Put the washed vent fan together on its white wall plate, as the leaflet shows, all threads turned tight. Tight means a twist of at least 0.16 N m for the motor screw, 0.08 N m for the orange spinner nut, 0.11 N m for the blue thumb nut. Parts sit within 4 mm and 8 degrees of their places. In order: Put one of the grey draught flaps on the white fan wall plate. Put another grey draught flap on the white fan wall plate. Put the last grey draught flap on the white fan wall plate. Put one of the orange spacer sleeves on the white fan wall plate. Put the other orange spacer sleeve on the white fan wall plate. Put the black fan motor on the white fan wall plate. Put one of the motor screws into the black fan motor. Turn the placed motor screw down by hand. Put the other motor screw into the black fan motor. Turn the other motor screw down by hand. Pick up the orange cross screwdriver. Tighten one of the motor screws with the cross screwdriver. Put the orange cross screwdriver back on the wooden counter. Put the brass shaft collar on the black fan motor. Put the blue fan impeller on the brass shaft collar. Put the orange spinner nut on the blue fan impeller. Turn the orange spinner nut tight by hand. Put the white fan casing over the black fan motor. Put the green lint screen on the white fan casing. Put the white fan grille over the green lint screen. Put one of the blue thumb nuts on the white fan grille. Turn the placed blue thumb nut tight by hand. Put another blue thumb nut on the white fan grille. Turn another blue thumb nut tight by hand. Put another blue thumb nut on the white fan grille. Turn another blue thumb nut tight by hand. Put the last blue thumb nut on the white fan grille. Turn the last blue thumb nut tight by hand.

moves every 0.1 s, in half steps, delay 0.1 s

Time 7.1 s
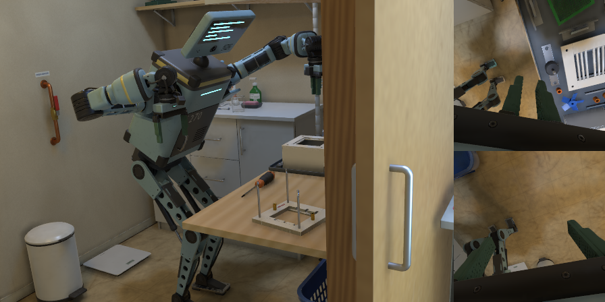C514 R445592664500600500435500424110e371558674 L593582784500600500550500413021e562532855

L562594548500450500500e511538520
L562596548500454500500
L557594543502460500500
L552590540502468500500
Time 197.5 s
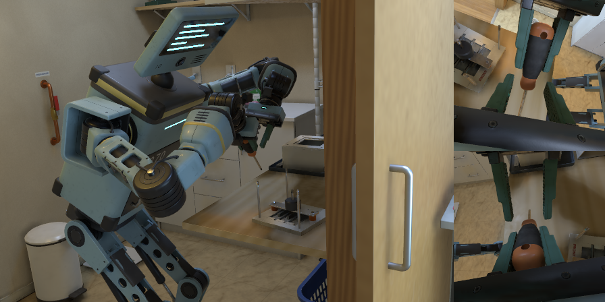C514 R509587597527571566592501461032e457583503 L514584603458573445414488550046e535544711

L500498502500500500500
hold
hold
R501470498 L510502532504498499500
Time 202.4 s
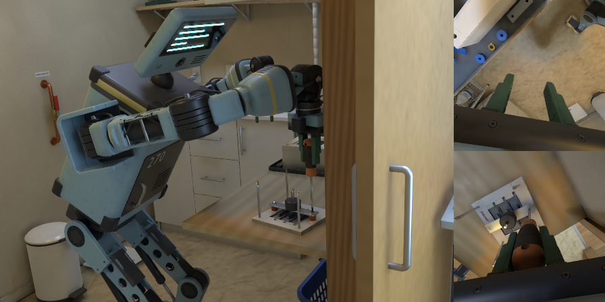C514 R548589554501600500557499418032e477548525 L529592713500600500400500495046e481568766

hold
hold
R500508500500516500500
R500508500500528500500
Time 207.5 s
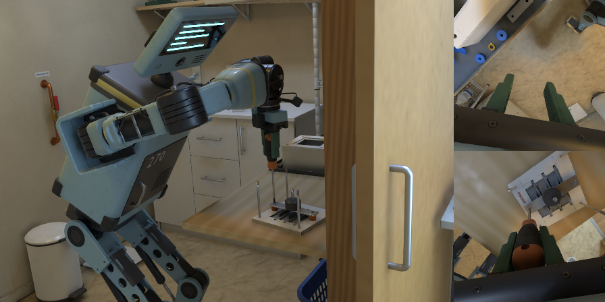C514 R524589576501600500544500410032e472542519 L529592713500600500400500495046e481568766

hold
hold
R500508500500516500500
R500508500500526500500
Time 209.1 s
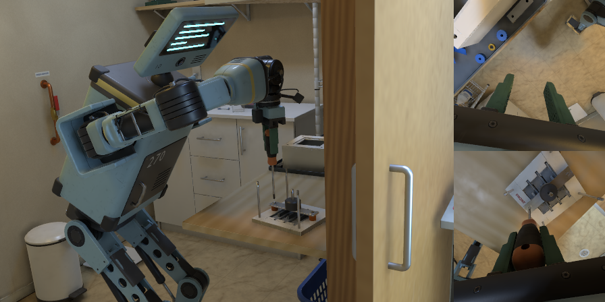C514 R524586576501600500532500405032e471540520 L530592713500600500400500495046e481568766

R498488500 L502496467497504503504
R497478505502498500500 L503490429493506506500
R483480521515482492500 L503486398488510509500
R467490541531464484500 L503484382482514511500
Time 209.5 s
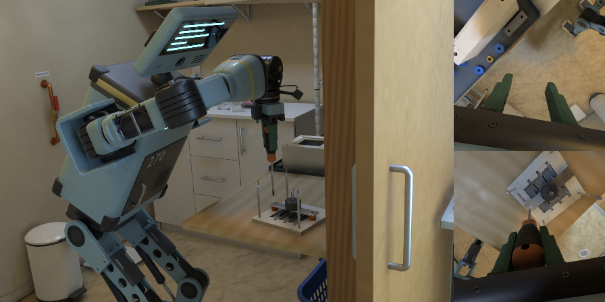C514 R523583578503600504537503407032e470539519 L530590701496600495400496500050e491564762

R460502547541448473500 L500480372479518514500
R466510546545442466500e457560437 L498480372477518514500
R468512545547440457500 L498480370473520515500e575472446
R468512545545442451500 L495480369470520514500
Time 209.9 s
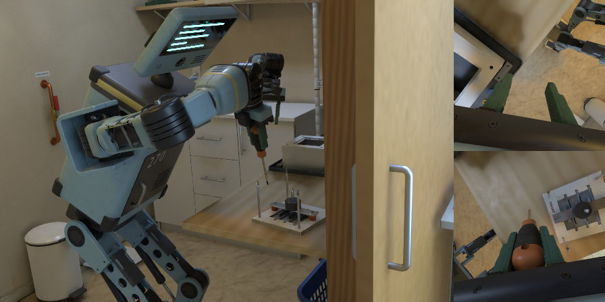C514 R516584587516593534568515428032e464547509 L530587677486597482402488513050e505560754

R468512545540448448500 L492478370468520512500
R467514541533458452500 L488480371468520512500
R480508526519476470500 L484478374468520512500
R492504510508490490500 L478476374468518510500e551488433
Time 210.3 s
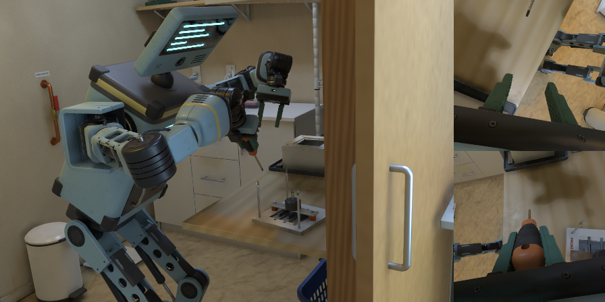C514 R509586595528572564591502458032e454564499 L527582649472590465406483531050e520556741

L472476375469516508500e548488428
L468478376471514507500e545494427
R500500498 L465486381475512506500
L468494391478510504500
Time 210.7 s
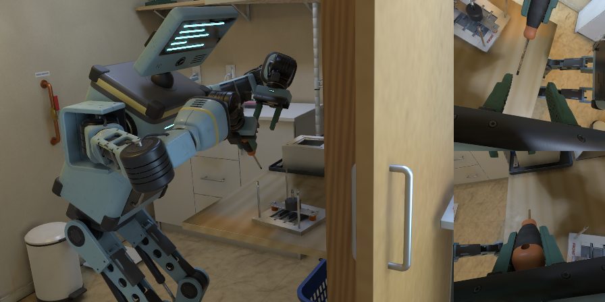C514 R509586596528570565592501460032e452566498 L520577619461578451413485547050e533554721

L474512416486506502500
L483522440492502500500
L493518471
hold
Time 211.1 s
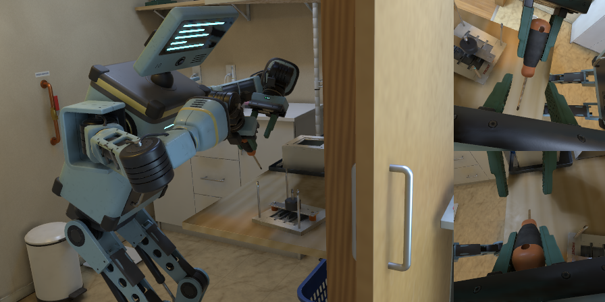C514 R509587596528570565592501460032e452567498 L515580606458574447414488550050e537555711

hold
hold
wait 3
L502500500
hold
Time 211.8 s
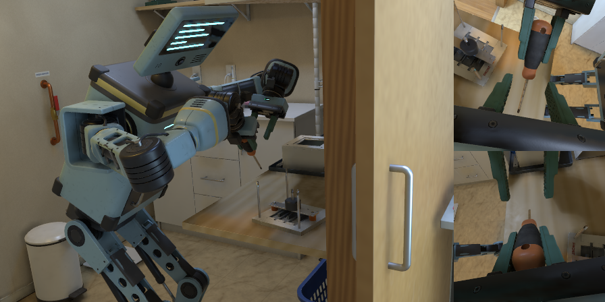C514 R509586596528570565592501460032e452567498 L516580606459574447414488550050e537555711

hold
hold
L491512490
L482522478498500500500
L476532471
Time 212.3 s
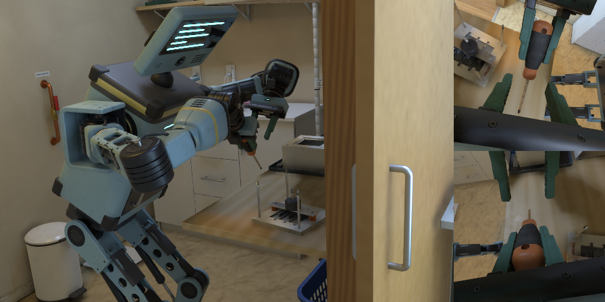C514 R509586596528571565592501460032e452567498 L515582604459574447414488550050e538556709

L478538469498502500500
L479536472
L482528480
L491514490
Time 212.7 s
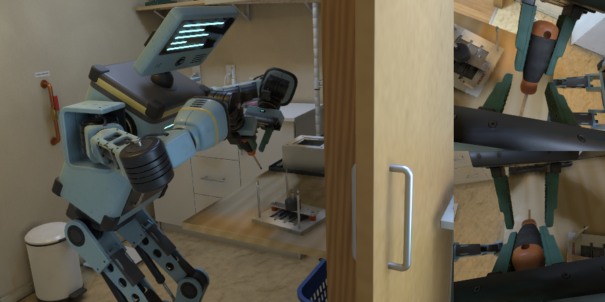C514 R509587596528571565592501460032e452567498 L510589598458573446415488551050e540559704

hold
hold
L500500500500500500460
L500500500500500500460
L500500500500500500460
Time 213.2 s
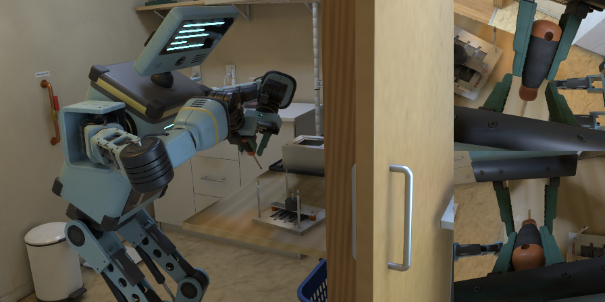C514 R509586596528570565592501460032e452567498 L509590597458573446415488551042e540559704

L500500500500500500465
hold
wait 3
R500500500500500500519
hold
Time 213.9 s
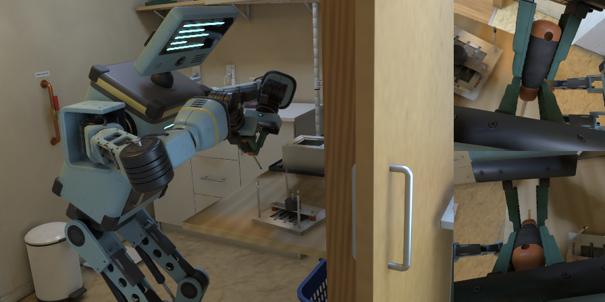C514 R509587596528570565592501460032e452567498 L509590597458573446415488551026e540559704

hold
hold
R495486487
R484460463
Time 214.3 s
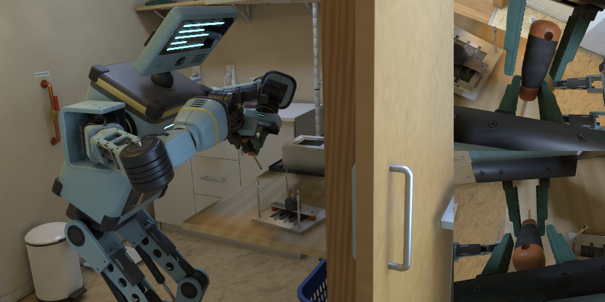C514 R509586596527571565592501460051e452566498 L509590597458573446415488551026e540559704

R475440444
R472432439
R480448454
R490476478
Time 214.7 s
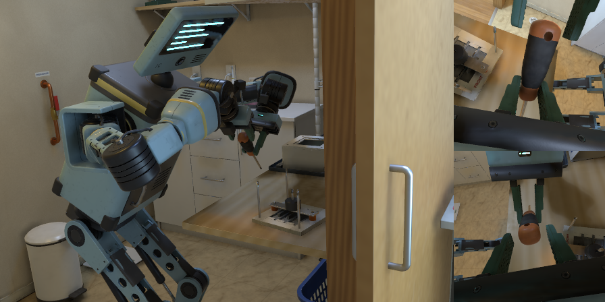C514 R505576586528570565592501460051e444563494 L509590597458573446415488551026e540559704

hold
hold
R500500500
R494502483499502502500 L502508510495514487500
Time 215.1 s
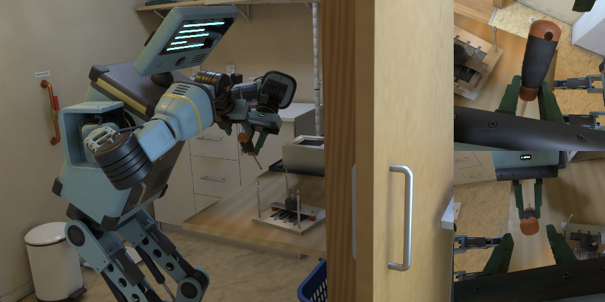C514 R503572583528571565592501460051e442562493 L509590597458573446415488551026e540559704

R486508454498506507500 L505526530487540466500e497506519
R475516426495512514500e436498477 L508538541483560451500
R461520405491518523500 L508536541484570444500
R451522391489526528500 L508532539484574444500
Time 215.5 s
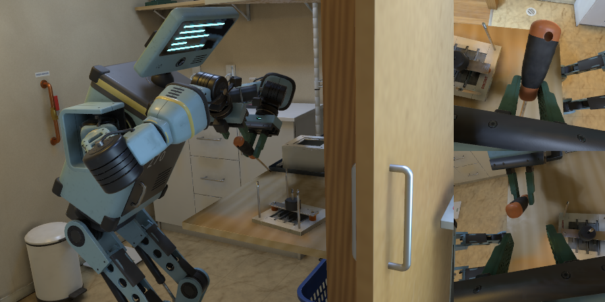C514 R501574574527573563590505456051e434562490 L510595603461578451430510571026e539560706

R447524388485530531500 L507532535484578446500
R441526391482532534500 L508530533487580448500
R436524395482536534500 L508528533490582451500e500500498
R430524396479540532500 L506526531492582454500e500498502
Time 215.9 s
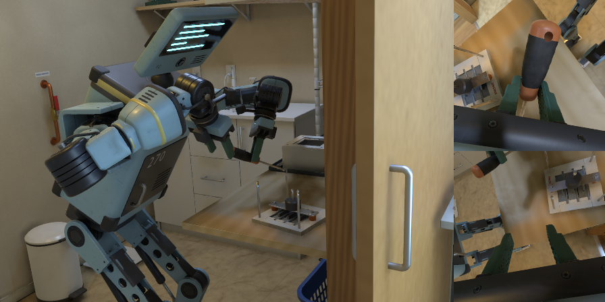C514 R487580548520586547573519435051e412562486 L512603611471588462498539592026e539563708

R425524400477542531500 L506526531493584458500
R421524402477542531500 L506528531496586460500
R417524403476544527500 L510526531496588462500
R413522409477544524500 L508526531499590465500e501500496
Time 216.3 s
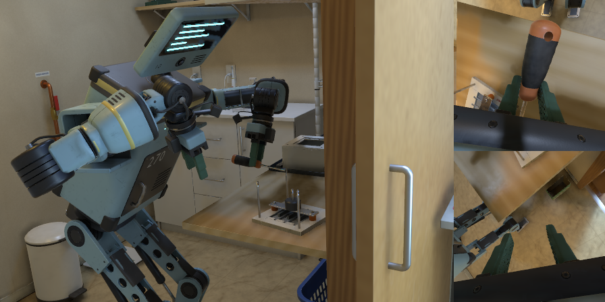C514 R474584529513594531549521415051e400561486 L514608617479594473555535576026e539564708

R409522412476542521500 L506526531502590468500e501496496
R408520416476538519500 L508526531503590470500e500500494
R405520421477534514500 L508528533506590474500e501504496
R410518430482530511500 L509532535509592477500e500504500
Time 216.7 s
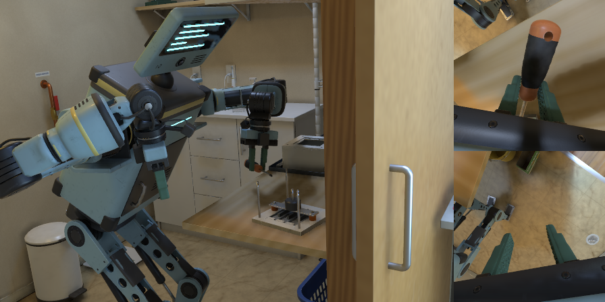C514 R454589510505599512518511402051e381562491 L516614624488598485596515523026e539564708

R416514439485524508500e423506538 L507534537512594481500e500504502
R442512457489514507500 L508542539511582485500e498510507
R474506480495506503500 L507552537510560489500
R495500497 L507544529507536494500
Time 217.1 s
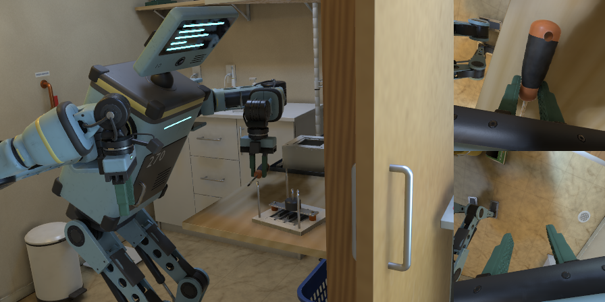C514 R437592497500600500500500400051e365564499 L518623632498600498589501454026e539567709

L502530514501516498500
R500500500 L499518502
L500512498
L502510500
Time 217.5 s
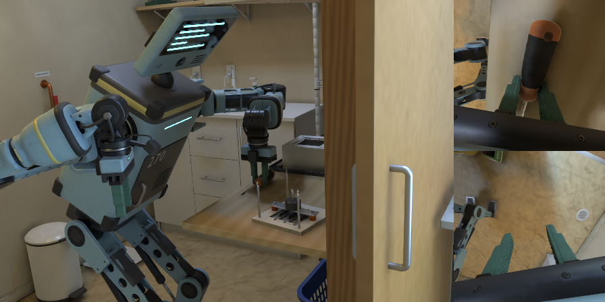C514 R437592497500600500500500400051e365564499 L518629635500600499583500445026e538569710

L500508500
hold
hold
L500502500500500500518
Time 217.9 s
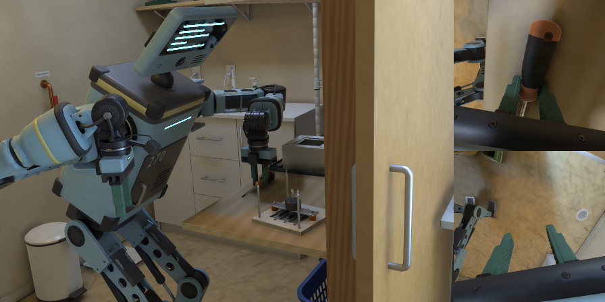C514 R437592497500600500500500400051e365564499 L518630635500600499583499445026e538570710

hold
hold
hold
hold
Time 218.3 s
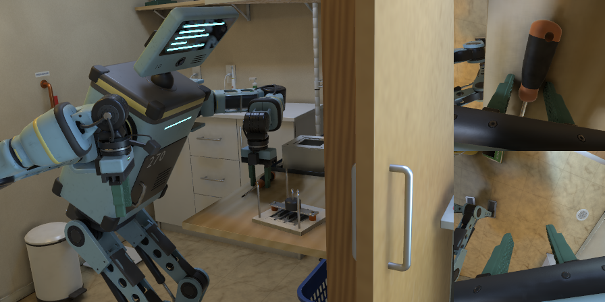C514 R437592497500600500500500400051e365564499 L518631635500600499583499445044e538570710

hold
L500472500
L501442504500500500481
L512424522500506500500
L522424546500516502500
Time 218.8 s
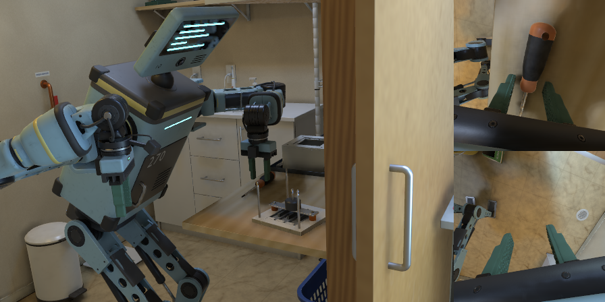C514 R437592497500600500500500400051e365564499 L519621637500600499582499443027e537565713

L535428574500534502500e463464582
L546436591500550500500e449470598
L551444601500562500500
L551450603500570500500
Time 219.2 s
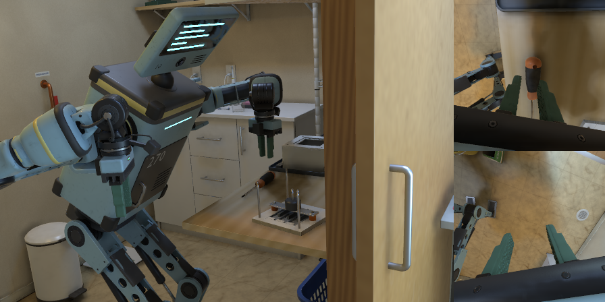C514 R437592497500600500500500400051e365564499 L527608652500600499564499423025e531560727

L551456603500572500500
L551458603502574500500
L551464603502574500500
L553470604502572500500
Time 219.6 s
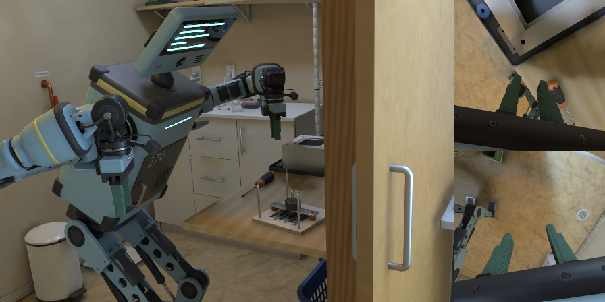C514 R437592497500600500500500400051e365564499 L537598674500600499516499401025e516560745

L554484608502566501500
L555498610502560501500
L554526606500546500500
L550552597500530500500
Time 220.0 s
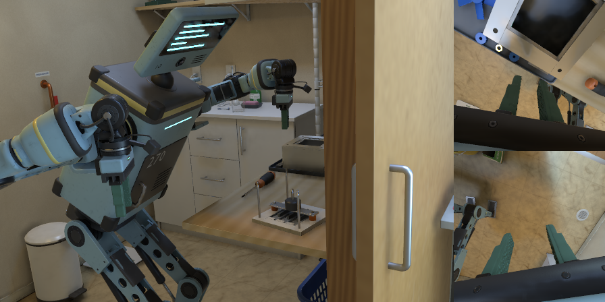C514 R437592497500600500500500400051e365564499 L549596697499600499470499405025e505562755

L538580575502516500500
L525598547
L513594526
L505578513
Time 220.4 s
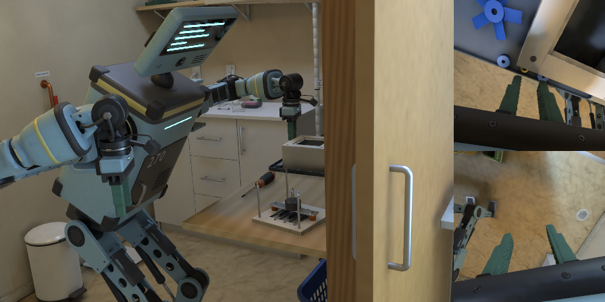C514 R437592497500600500500500400051e365564499 L556615711499600500461499408025e496565760

L501550504
L500520500
hold
hold
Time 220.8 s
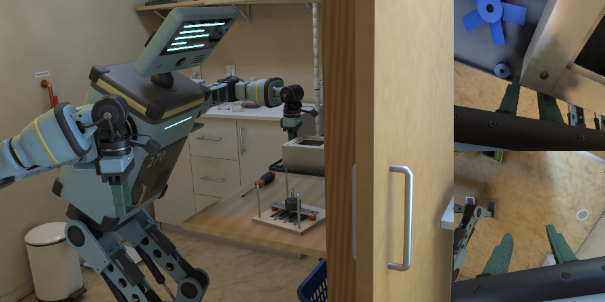C514 R437592497500600500500500400051e365564498 L556621712500600500461500408025e496565760

hold
L500512500500520500504
L500524502500536500500
L499530502500528500500
L498528500
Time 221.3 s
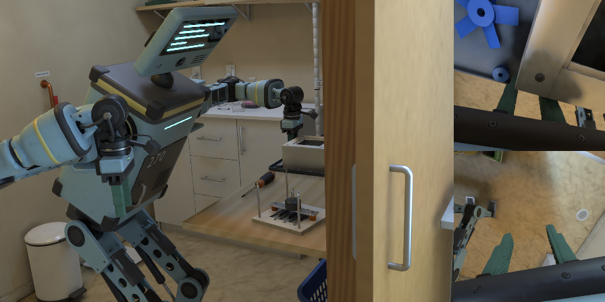C514 R437592497500600500500500400051e365564498 L556625712500600500447500415029e496566760

L500522500
L500516500
L500508500
hold
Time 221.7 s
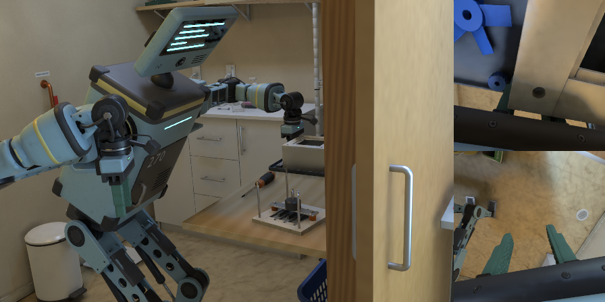C514 R437592497500600500500500400051e365564498 L556629712500600500445500416029e496566760

hold
L500500500500500500471
hold
hold
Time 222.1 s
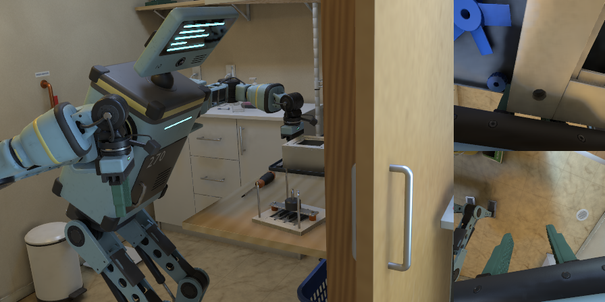C514 R437592497500600500500500400051e365564498 L556629712500600500445500416016e496566760

hold
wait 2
L500492500
L500478500
L500448498
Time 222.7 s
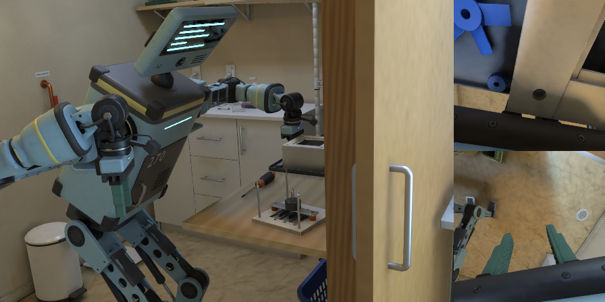C514 R437592497500600500500500400051e365564498 L556629712500600500445500416016e496566760

L500416494
L494402477
L486406452
L478432423
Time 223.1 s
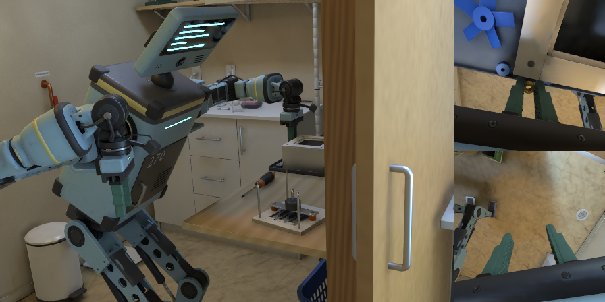C514 R437592498500600500500500400051e365564498 L556613710500600500445500416016e496565760

L470460400
L465480387500498500500
Re500500502 L464488383500496500500e566494452
L464492383498494500500e570490441
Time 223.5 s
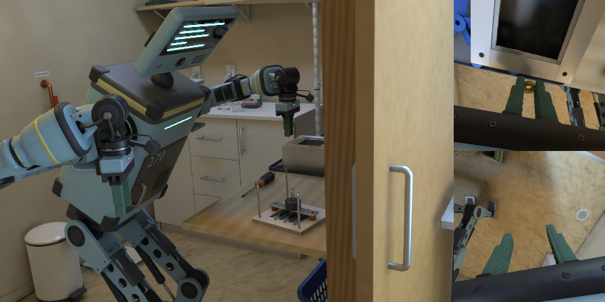C514 R437592497500600500500500400051e365564498 L548602688500600500446501416016e511564750

L466492385498492500500e571488432
L464494385498492500500
L464492385500492500500
L464490385500490500500
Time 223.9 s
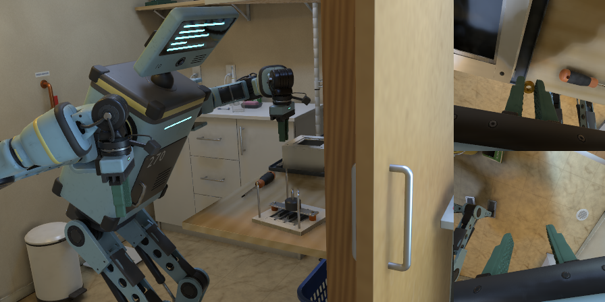C514 R437592497500600500500500400051e365564498 L541600663500600500451500413016e526562734

L464492385498490500500
L464492385498490500500e551488394
L464492385500488500500e544480388
L464490383500488500500e535480380
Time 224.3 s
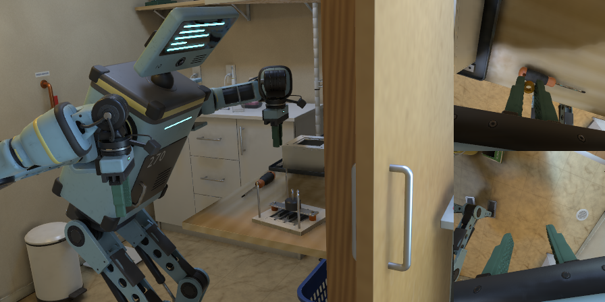C514 R437592497500600500500500400051e365564498 L534599641500600500457500410016e536561717

L464492385498490500500e524484384
R500500500 L464492385498490500500
L467490387500490498500
L470494384500490498500
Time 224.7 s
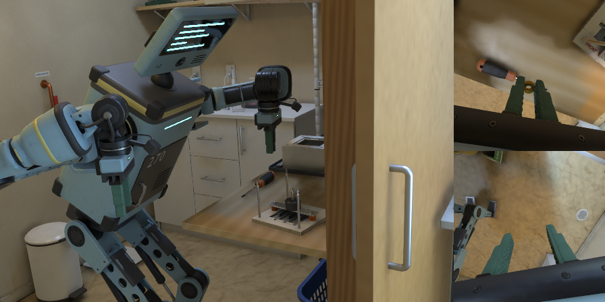C514 R437592497500600500500500400051e365564499 L525597613499600500465500406016e542556684

L477498384498490499500
L490506381498490500500
L508512385498492500500
L529522389498492499500
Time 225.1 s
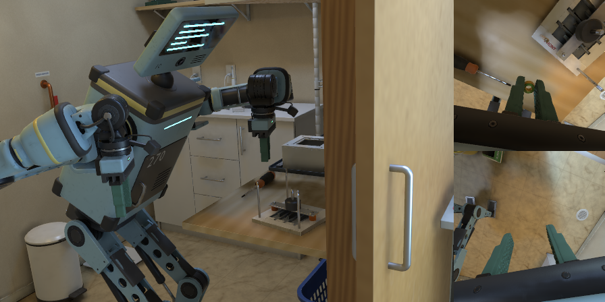C514 R437592497500600500500500400051e365564499 L521597588499600501472500404016e537555660

L547530401498492499500
L556534420500494498500
L559534440500496498500
L551528458
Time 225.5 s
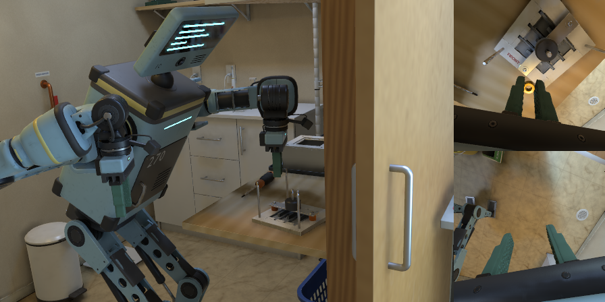C514 R437592497500600500500500400051e365564499 L529602570499600501477501403016e532558647

L541520475498498499500
L522510490
L510504498
hold
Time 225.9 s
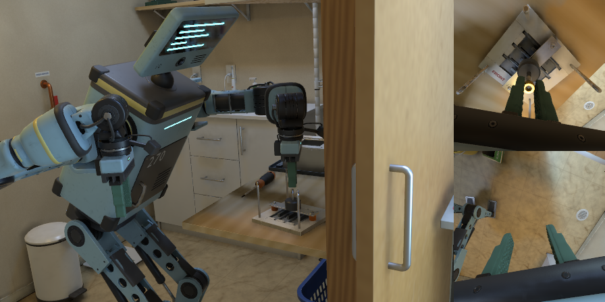C514 R437592497500600500500500400051e365564499 L537607564500600500479500402016e529560640

hold
L502502501
L502506501
L502506500
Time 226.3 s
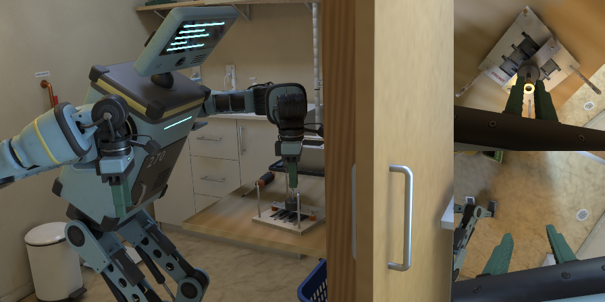C514 R437592497500600500500500400051e365564499 L537607564500600500479500402016e529560640

L502506500
L500504500
L500506500
L500508500
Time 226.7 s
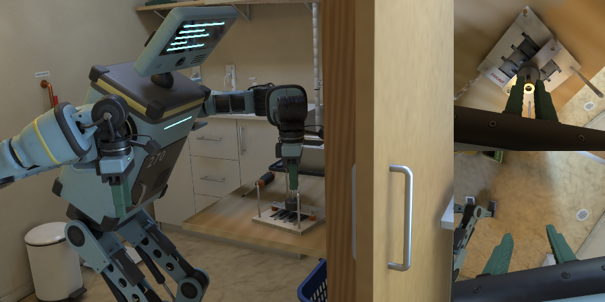C514 R437592497500600500500500400051e365564499 L537608564500600500479500402016e529560640

L500510500
hold
hold
hold
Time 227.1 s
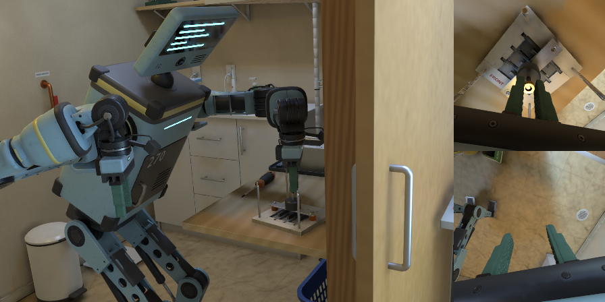C514 R437592497500600500500500400051e365564499 L537610564500600500479500402016e529561640

L500514500
L500530500
L500536500
L500532500
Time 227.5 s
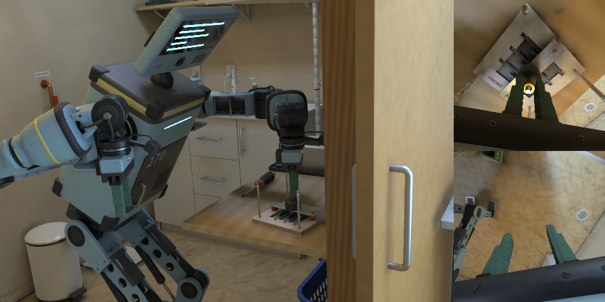C514 R437592497500600500500500400051e365564499 L537614564500600500479500402016e529563641

L500516500
hold
L500502500
hold
L500502500500500500510
